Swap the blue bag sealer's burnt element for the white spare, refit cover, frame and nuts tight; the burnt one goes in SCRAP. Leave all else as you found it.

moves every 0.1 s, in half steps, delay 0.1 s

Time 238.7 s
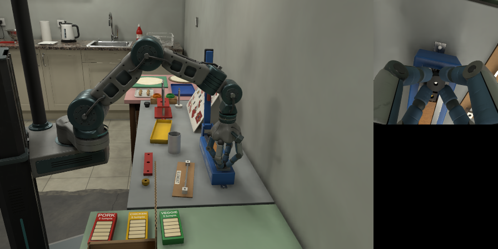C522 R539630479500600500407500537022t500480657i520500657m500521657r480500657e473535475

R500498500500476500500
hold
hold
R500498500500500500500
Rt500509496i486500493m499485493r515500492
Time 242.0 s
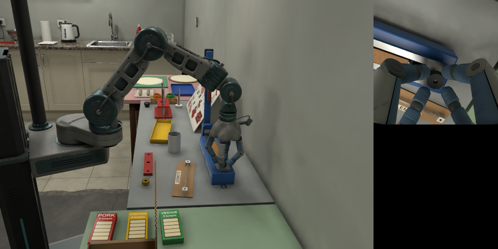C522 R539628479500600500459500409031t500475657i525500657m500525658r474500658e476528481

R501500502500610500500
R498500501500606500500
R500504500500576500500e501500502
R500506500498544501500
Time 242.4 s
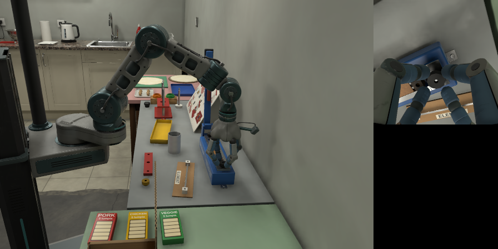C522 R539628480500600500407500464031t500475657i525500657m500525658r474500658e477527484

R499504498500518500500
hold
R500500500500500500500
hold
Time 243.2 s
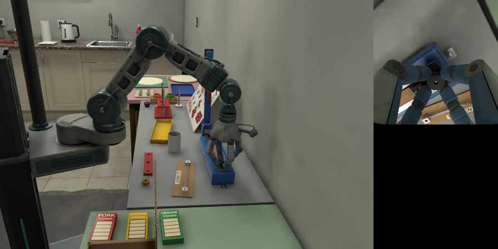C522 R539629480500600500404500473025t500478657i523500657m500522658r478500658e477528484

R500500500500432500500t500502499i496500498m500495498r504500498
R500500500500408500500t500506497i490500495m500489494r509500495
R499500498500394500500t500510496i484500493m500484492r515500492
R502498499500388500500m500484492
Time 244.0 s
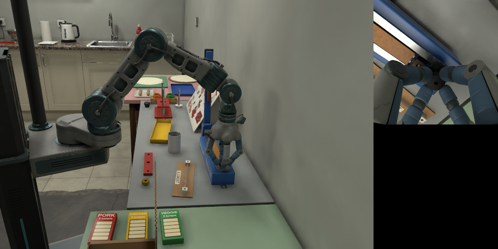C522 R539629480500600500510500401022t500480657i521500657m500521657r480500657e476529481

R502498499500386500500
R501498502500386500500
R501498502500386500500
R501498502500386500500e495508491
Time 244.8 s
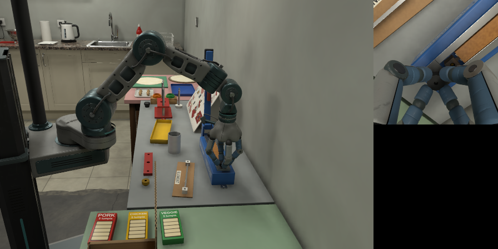C522 R539629479500600500597500522022t500480657i521500657m500521657r480500657e475531478

R501498502500386500500
R501498502500386500500e496508493
R501498502500386500500
R498498501500386500500t500508496m499486493
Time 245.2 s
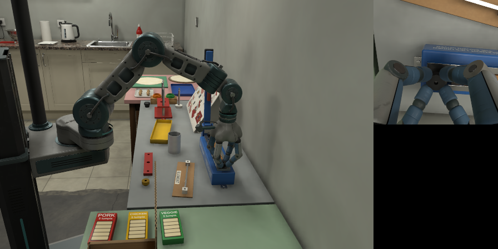C522 R539629479500600500548500588022t500480657i521500657m500520657r480500657e474532477

R498498501500386500500
R498498501500386500500
R498498501500386500500
R498498501500386500500e496508495
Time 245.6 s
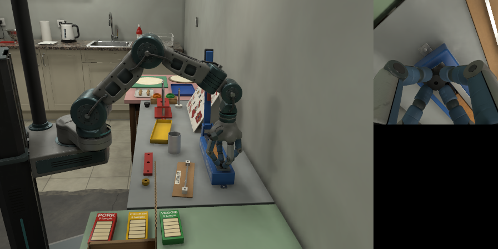C522 R539629479500600500466500594022t500480656i521500657m500521657r480500657e474533476

R498498501500386500500
R498498501500386500500m499486493
R500498500500394500500m499486493
R500498500500434500500m499486493
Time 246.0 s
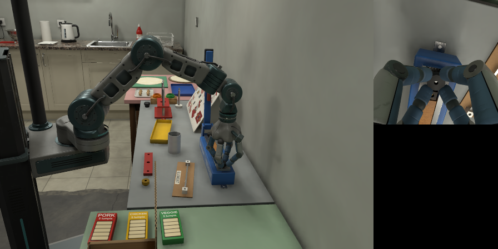C522 R539629480500600500407500537022t500480656i521500657m500521657r480500657e473535475

R500498500500476500500m499486493
Rm498486493
Rm498486493
Rm498486493
Rm498486493
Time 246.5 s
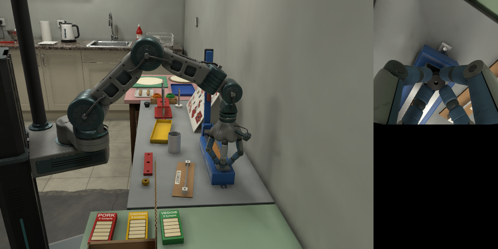C522 R539629480500600500402500518022t500480656i521500657m500521657r480500657e473535475

Rm498486493
R500496500m498486493
Rm498486493
Ri486501493m498486493
Rm498486493
Rm498486493
R500496500500504500500t500504498i493500497m499493497r507500497
R500492500500510500500t500499500i500500501m500499500r500500501
R498492501500528500500t500498500i502500500m500502500r498500500
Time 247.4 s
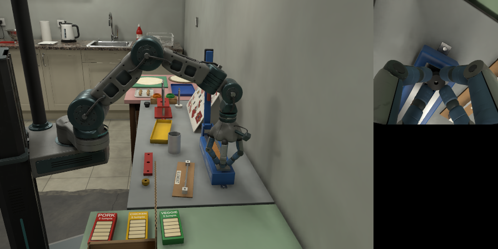C522 R539629480500600500402500520023t500479656i522500657m500521657r480500657e473535475

R498494501499556498500t500497500i502500500m500502500r498500500e493500498
R500498500500580500500t500498500i502500499m500502499r498500499
R499500498500598500500t500499500
R500500500500608500500m500502500r498500500
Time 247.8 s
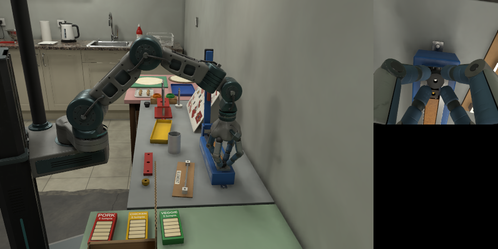C522 R539628479500600500421500562028t500476656i524500657m500523657r477500657e473535475

R498500501500612500500t500499500r498500500
R500500500500612500500r498500500
R500500500500612500500t500499501
R501500502500612500500t500499501i501500501
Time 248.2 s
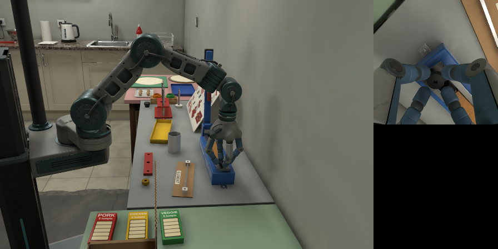C522 R539628479500600500492500600030t500476657i525500657m500525657r475500657e473533476

R500500500500612500500e502500501
R500500500500610500500
R499500498500612500500
R500500500500612500500
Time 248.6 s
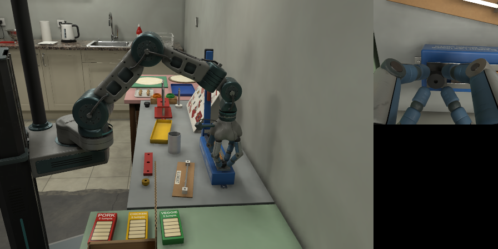C522 R539628479500600500568500573031t500475657i526500658m500525657r475500657e474532477

R501500502500610500500
R500498500502612499500
R500500500502612499500e500498500
R500500500500612500500
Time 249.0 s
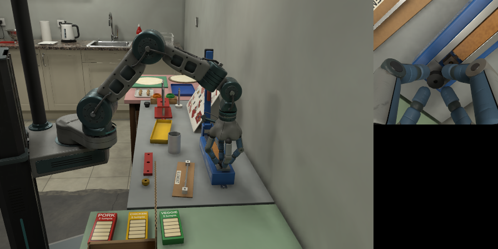C522 R539628480500600500600500498031t500475657i526500658m500525657r475500657e475530478

R500500500500612500500
R500500500500610500500
R500500500500610500500
R500500500500612500500e501496504
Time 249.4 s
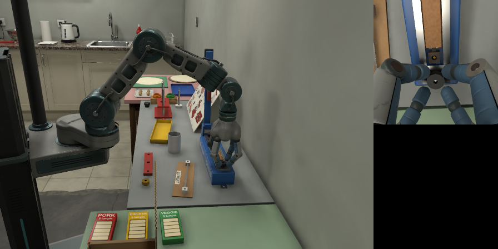C522 R539628479500600500566500425031t500475657i526500658m500525657r475500657e475530479

R498500501500612500500
R500500500500612500500
R500500500500612500500
R500498500500610500500
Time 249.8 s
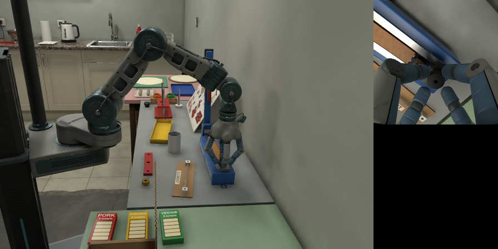C522 R539628480500600500489500401031t500475657i526500658m500525657r475500657e476529481

R500498500500610500500e500496506
R500500500500612500500
R500500500500612500500
R501502502500592500500
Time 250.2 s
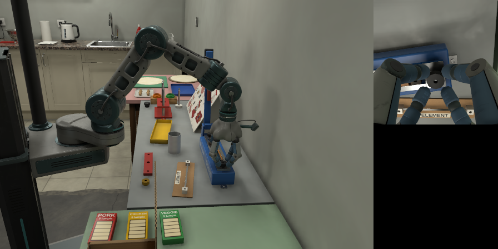C522 R539628479500600500419500441031t500475657i526500658m500525657r475500657e476528482

R500506500498560501500
R499506498498530501500
R500502500500510500500
hold
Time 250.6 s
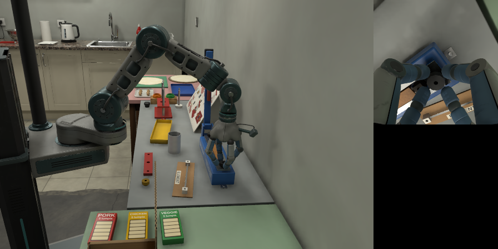C522 R539629480500600500403500476031t500475657i526500658m500525657r475500657e477527484

R500500500
hold
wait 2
R498502501
hold
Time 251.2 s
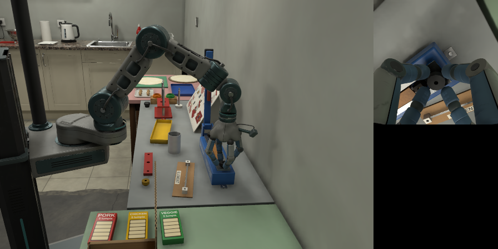C522 R539629480500600500403500476031t500475657i526500658m500525657r475500657e477527484

R500500500
hold
hold
R500500500500494500500t500505500i494500500m500495500r505500500
R500500500500482500500
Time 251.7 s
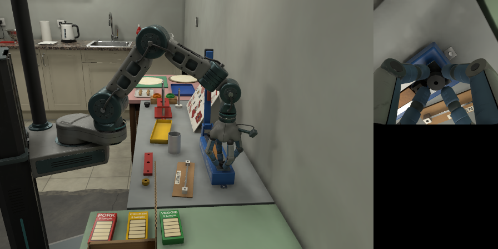C522 R539629480500600500403500476031t500475657i526500658m500525657r475500657e477527484

R500500500500458500500t500505500i494500500m500495500
R500500500500432500500t500501500i499500499m500500499r505500500e496504487
R500500500500408500500t500503498i494500497m500495498r504500498
R500500500500392500500t500507496i488500494m500489495r509500495
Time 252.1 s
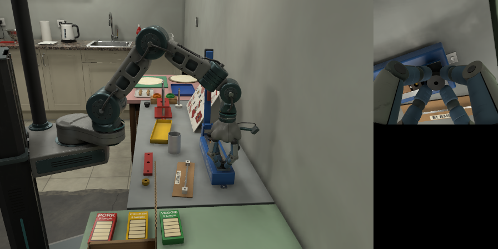C522 R539629480500600500419500441025t500478658i522500658m500522658r479500658e477528483

R500500500500388500500t500511495i483500492m500484493r515500492
R500498500500386500500
R500498500500386500500m500485493
R500498500500386500500
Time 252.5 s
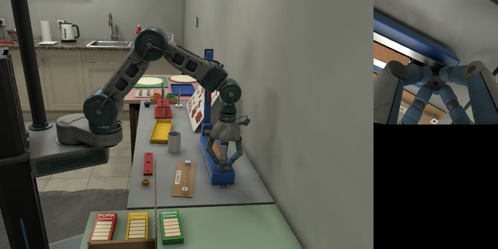C522 R539629480500600500490500401022t500480657i520500657m500521657r480500657e476529481

R500498500500386500500e494508487
R500498500500386500500
R500498500501386502500
R501498502501386502500
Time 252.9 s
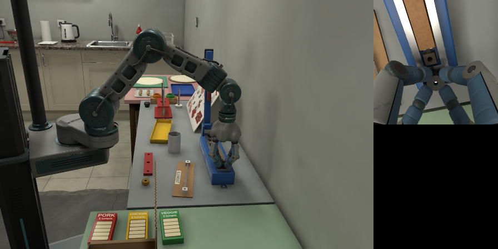C522 R539629479500600500568499426022t500480657i520500657m500521657r480500657e475530479

R500498500500386500500
R500498500500386500500
R500498500500386500500
R500498500500386500500e495508491
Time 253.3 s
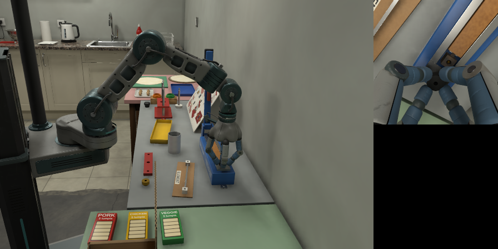C522 R539629479500600500600500502022t500480657i520500657m500520657r479500657e475531478

R500498500500386500500
R500498500500388500500
R501498502500388500500
R501498502500386500500
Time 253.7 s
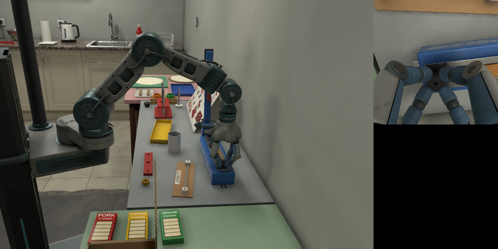C522 R539629479500600500565500576022t500480657i520500657m500520657r479500657e474532477

R501498502500386500500
R500498500500386500500e498508494
R500498500500386500500
R498498501500386500500
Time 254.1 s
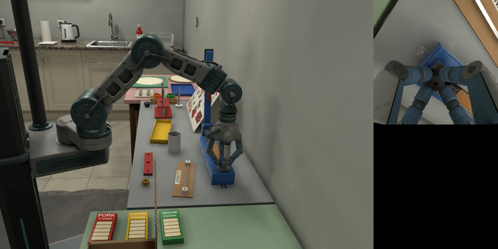C522 R539629479500600500486500599022t500480657i520500657m500521657r479500657e474533476

R499498502499386498500
R499498502499386498500
R500498500500386500500e496508495
R500498500500394500500
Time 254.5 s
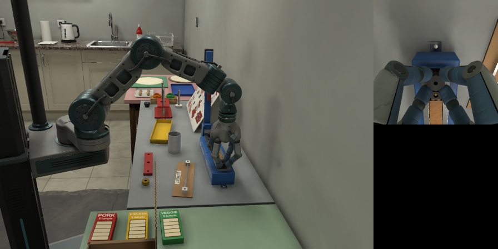C522 R539629479500600500417500555022t500480657i520500657m500520657r480500657e473534475

R498498501500432500500
hold
hold
hold
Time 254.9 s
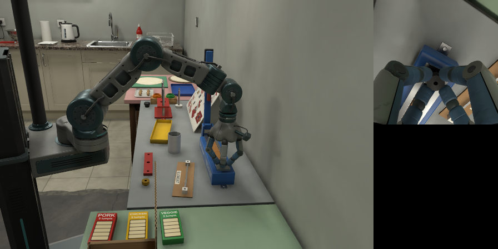C522 R539629479500600500402500518022t500480657i520500657m500520657r480500657e473535475

R501496502500506500500t500505498i492500497m500492497r508500497
R501494502500518500500t500501500i501500500m500501500r501500500
R500494500500544500500t500498500i502500500m500502500r498500500
R500496500500570500500t500496500i503500500m500503500r496500500
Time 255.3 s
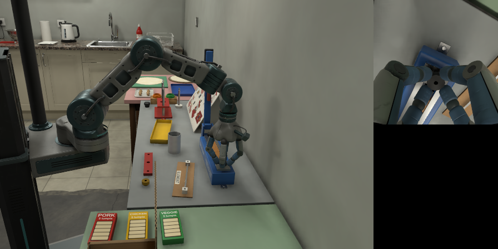C522 R539629480500600500404500528024t500479658i522500658m500522658r479500658e473535475

R498496501500590500500i502500499
R498500501500604500500r498500500e498498501
R500500500500610500500i501500500
R500500500500612500500i501500500m500501500
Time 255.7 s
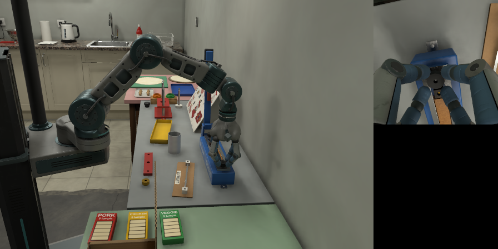C522 R539628480500600500444500583030t500475658i524500657m500524658r475500657e473534475

R500500500500612500500r499500500
R500500500500612500500m500501500
R500500500500612500500t500499500e502500501
R500500500500612500500
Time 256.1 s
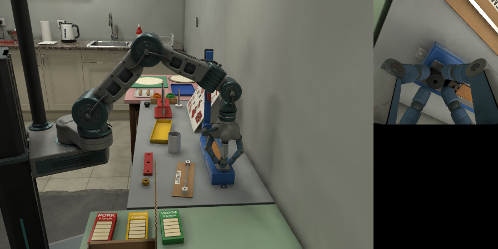C522 R539628480501600500523500597031t500475658i525500657m500525658r475500657e474532476

R500500500500612500500
R500500500500612500500
R500500500500610500500
R500500500500610500500
